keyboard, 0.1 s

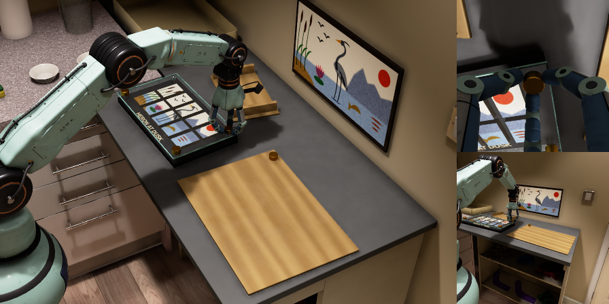R 0 1120 1445, -1 100 -1, -18 -1 -98, 25, tips 0 -21 146, 18 11 146, -17 9 146. Base. Camera 1171, 0 64 77, 100 0 0

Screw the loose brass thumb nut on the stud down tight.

> q12 x1 thumb 0 0 1
